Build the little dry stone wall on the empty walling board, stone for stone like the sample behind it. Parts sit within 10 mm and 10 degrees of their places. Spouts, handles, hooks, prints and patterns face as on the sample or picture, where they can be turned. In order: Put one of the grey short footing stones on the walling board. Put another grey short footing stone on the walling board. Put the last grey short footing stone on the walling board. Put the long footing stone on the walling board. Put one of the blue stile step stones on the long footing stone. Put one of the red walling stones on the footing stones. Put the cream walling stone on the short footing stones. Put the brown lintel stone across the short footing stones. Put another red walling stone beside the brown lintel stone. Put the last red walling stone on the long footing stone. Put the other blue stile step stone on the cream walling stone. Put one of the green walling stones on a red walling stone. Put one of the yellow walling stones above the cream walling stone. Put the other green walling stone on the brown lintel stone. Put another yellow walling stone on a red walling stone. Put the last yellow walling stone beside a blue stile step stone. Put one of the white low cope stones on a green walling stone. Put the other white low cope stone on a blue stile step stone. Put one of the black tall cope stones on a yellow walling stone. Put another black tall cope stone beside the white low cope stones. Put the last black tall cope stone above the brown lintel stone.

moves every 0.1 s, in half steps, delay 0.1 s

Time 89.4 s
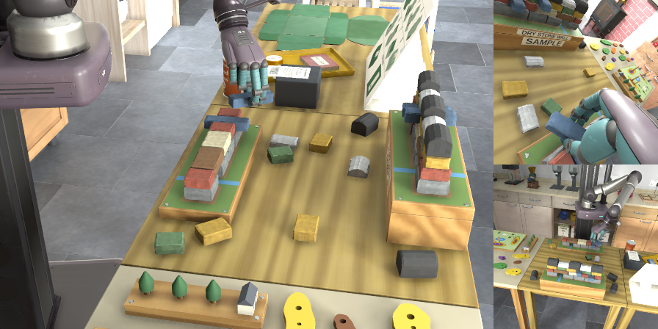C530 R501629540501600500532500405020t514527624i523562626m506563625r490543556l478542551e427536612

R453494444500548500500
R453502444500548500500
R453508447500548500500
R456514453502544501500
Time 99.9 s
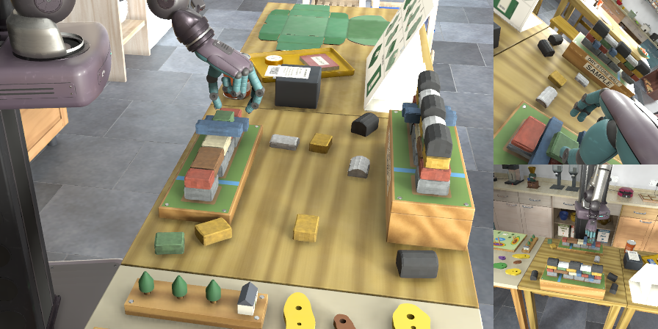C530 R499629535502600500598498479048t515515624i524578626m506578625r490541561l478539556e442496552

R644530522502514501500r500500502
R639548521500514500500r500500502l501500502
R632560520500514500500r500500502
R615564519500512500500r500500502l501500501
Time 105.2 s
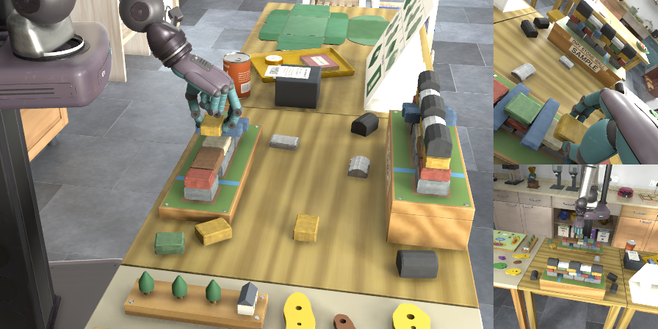C530 R485629513500600500598500482032t515523624i524570626m507570625r490543556l478542551e437493529

R498512499
R497524500
R499536502
R500536503
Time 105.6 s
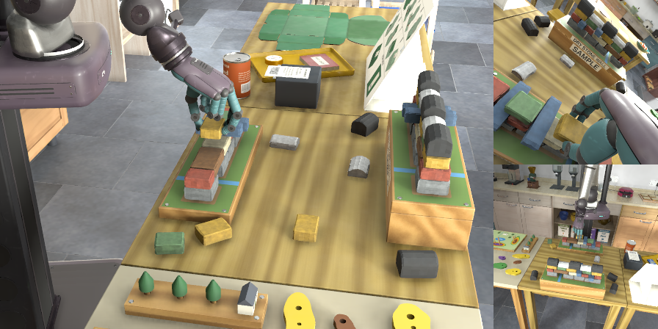C530 R485632513500600500598500482032t515523624i524570626m507570625r490543556l478542551e442495528

R500532503
R499524502
hold
hold
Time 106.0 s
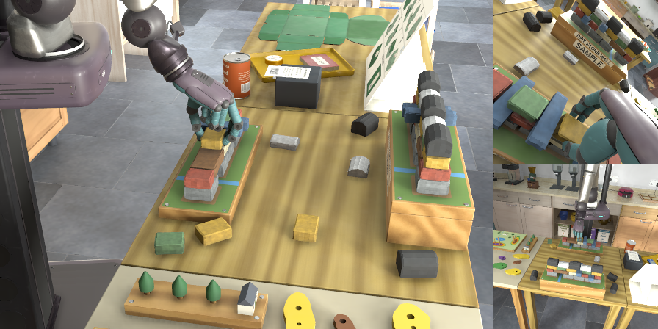C530 R485636513500600500598500482032t515523624i524570626m507570625r490543556l478542551e449498527

hold
Rt504531490i497484495
hold
hold
Rt502516496i499492498m499492497
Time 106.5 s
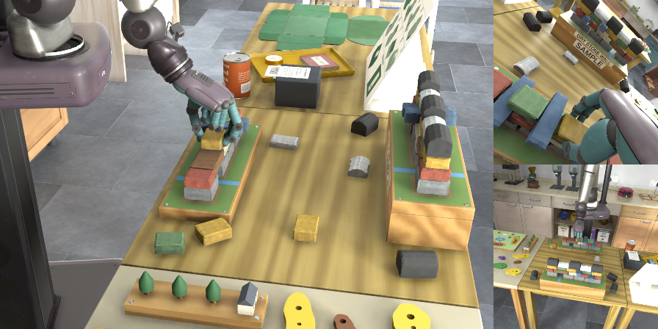C530 R485636513500600500598500482032t515523624i523570625m507570625r490543556l478542551e449498527

Rt499500500i501500500m500500501
R500500500t500498500i501502500m500502500
R498496499t500496500i500504500m501504500
R498486499t500491500i500510500m500510500r500499502l500499502
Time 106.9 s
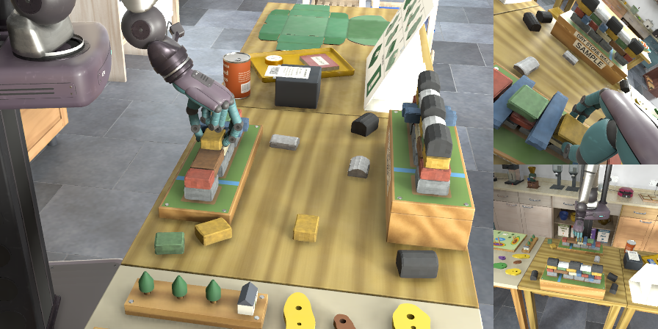C530 R485636513500600500598500482036t515520624i524572626m506572625r490543556l478542551e449498527

R497474495500502500500t500485500i500514500m500515500r501496503l500498504
R491468479500510500500t500490500i500510500m500510500r500499505l500499503
R485472459500520500500t500496500r500499503l501499505
R481480439500534500500r500501505
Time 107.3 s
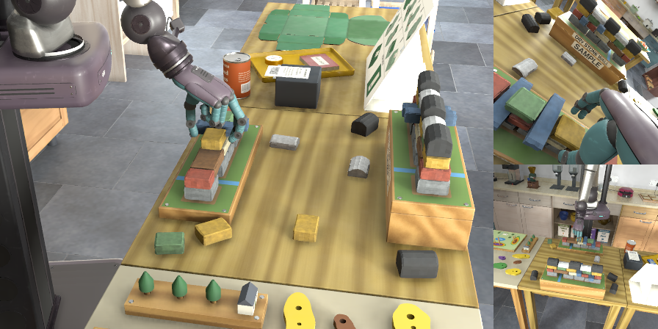C530 R485633512500600500598500479062t515508624i524585626m507585625r490541560l478540555e442495528

R478490429500542500500l501499504
R479496425500548500500r500501503l500500502
R479500425500550500500r500500502
R478504424500552500500
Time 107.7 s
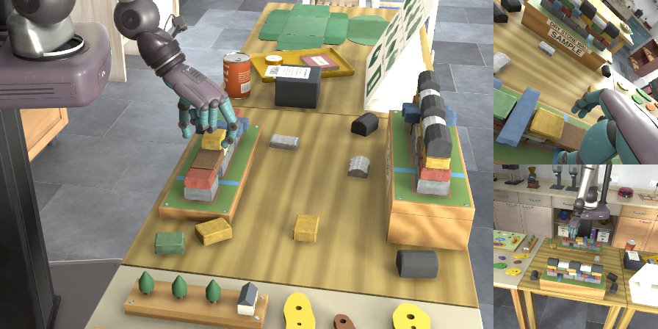C530 R482631501500600501591500458062t515508624i524585626m507585625r490541564l478539559e441495527

R478506424500550500500r500499501
R478508424500550500500r500499501
R478510424500550500500
R477512425499552502500
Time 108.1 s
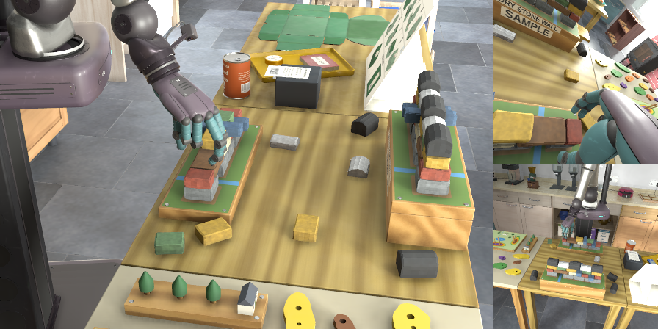C530 R479632489500600501575500434062t515508625i524585626m507585625r490540566l478539559e445497526

R478514427499552502500
R478518427499550502500
R480520428498550499500
R480524428498550499500
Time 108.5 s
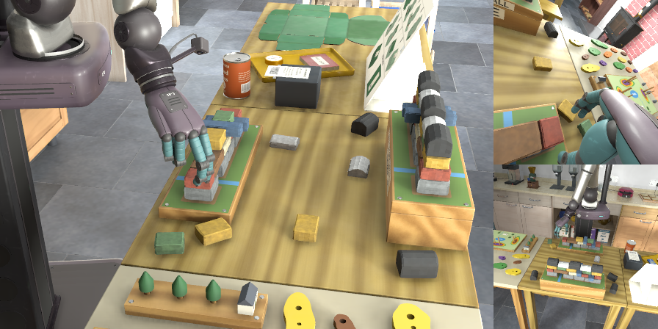C530 R475635477500600501554501416062t515508625i524585626m507585625r490540566l478539559e453501526

R478526429499550502500
R480530431499550502500
R480532434499550502500
R481534442500546500500
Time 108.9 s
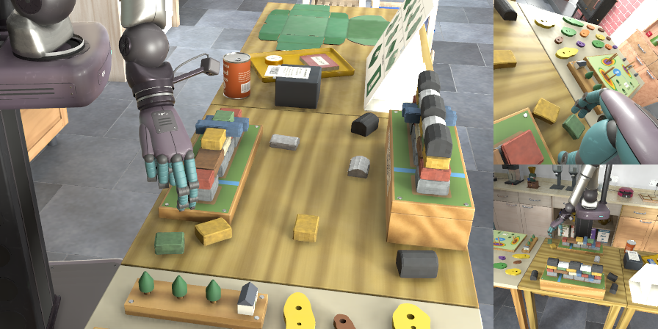C530 R472639466500600501528501404062t515508625i524585626m507585625r490540566l478539559e463508525

R484532450500540500500
R485530462500530500500
R490526471498520499500
R493516481
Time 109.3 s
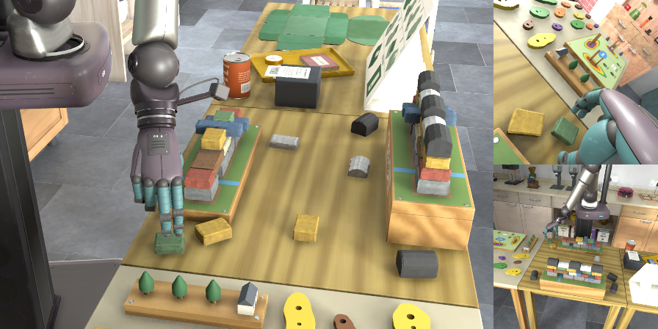C530 R470644458500600501507501400062t515508625i524585626m507585625r490540566l478539559e471515524

R495508490
hold
hold
hold
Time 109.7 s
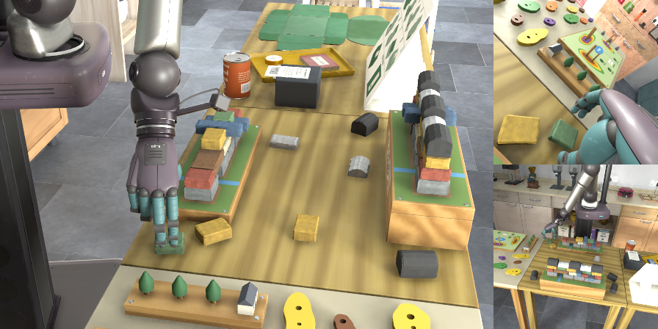C530 R470646456501600500504500400062t515508625i524585626m507585625r490540566l478539559e472516523

hold
hold
hold
R499498502
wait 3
R497512500t500505500i500495500m499495500
R498524499499502502500
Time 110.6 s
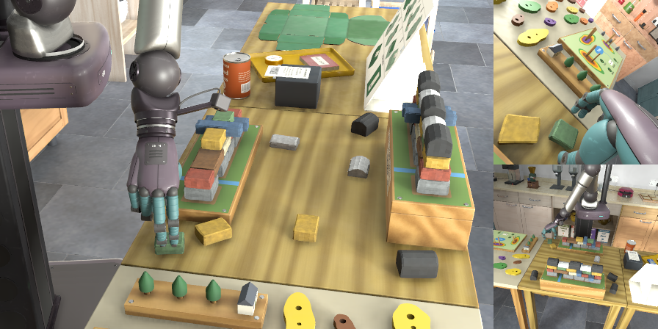C530 R470646456501600500504500400062t515508625i524585626m507585625r490540566l478539559e472516523

R498536499m500495500
R500538500t500504500i500495500m500495500
R500534500t500504500i500495500m500495500
R497526500t500504500i500495500m500495500e517524489
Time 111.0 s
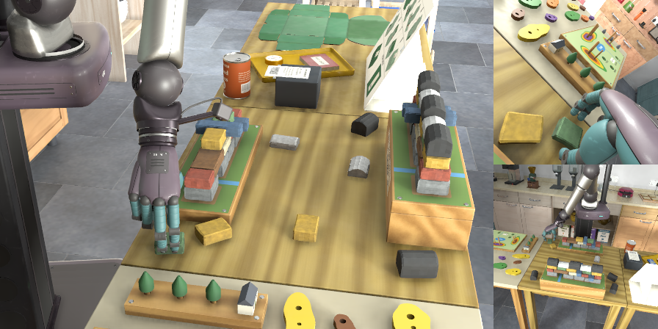C530 R470651456500600500504500400049t515514625i524578626m506578625r490540566l478539559e476521521

Rt500504500i500494500m500495500e511516493
Rt500504500i500494500m500495500
Rt500504500i500494500m500495500
Rt500505500i500494500m500495500
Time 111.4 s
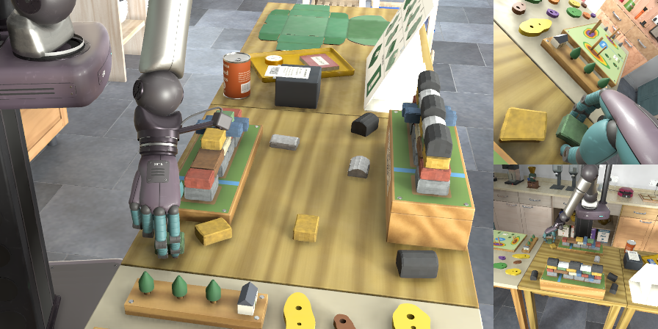C530 R470654456500600500503500400038t515519625i524571626m506572626r490540566l478539559e477523520

Ri500494500m500495500
Rt499500500i500499500m500497500
R500494500t500513497i499494498m500495498r500500499l501500499
R499480502t502525493i498489496m500490495r500500497l501500497
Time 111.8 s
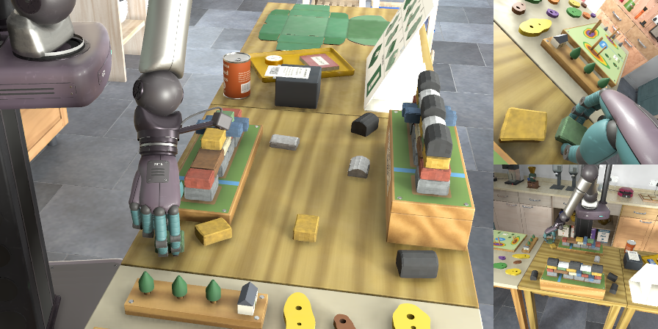C530 R470654456500600500503500400033t515520625i524567626m506568626r490540566l478539559e477523520

R500464503500494500500t503533489i498485495m499486494
R501450508500484500500t503531490i498484495r500500497l501500497
R503444515500470500500t503531490i498483495m499485494r500500497
R505442522500460500500l500500498
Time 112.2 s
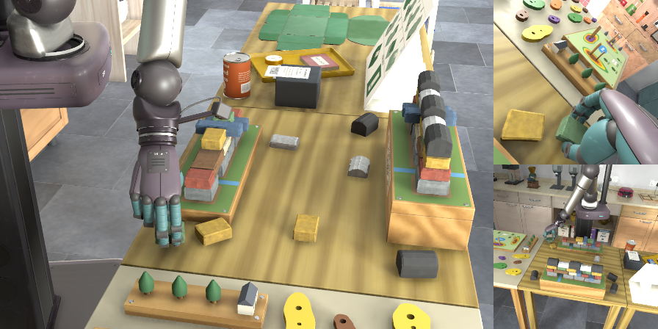C530 R470647457499600500510500401030t515522624i524567625m506568625r490540562l479539555e472517521

R508442531501454498500r500500497l500500498
R511446540501452498500
R513452547501450498500r500501497l500501498
R514456551500450500500
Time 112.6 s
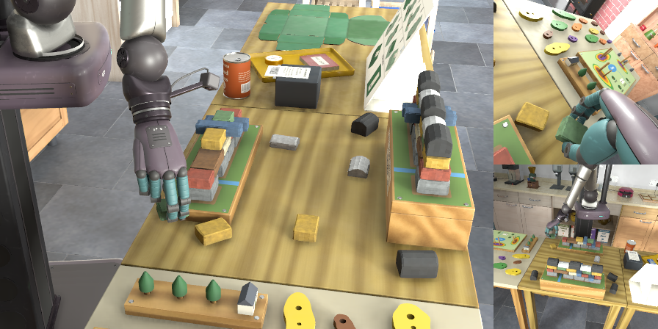C530 R472639463500600500536500407030t515522624i524567625m506568625r490540559l479540553e459506520

R517462554500448500500
R518466557500450500500r499501498l500501499
R518470560501450498500
R518472560501450498500
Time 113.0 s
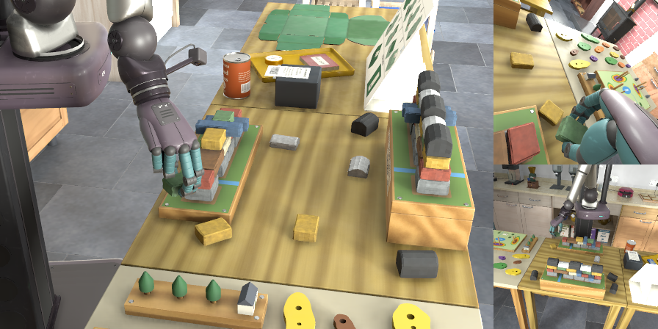C530 R475633472500600500560500420030t515522624i524567625m506568625r490541557l478541552e448499520

R517476561501450498500r500502499l500501499
R518480562500450500500
R518484565500450500500
R520486564500448500500
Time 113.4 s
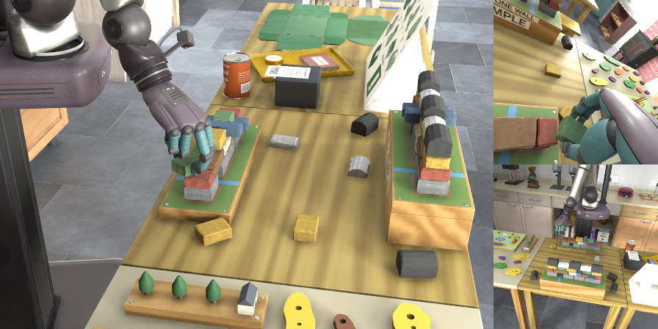C530 R478630482500600500580500440030t515522624i524567625m506568625r490543556l478542551e439495520

R520488564501450498500
R518492565501450498500
R518494562501452498500
R516496555501458498500
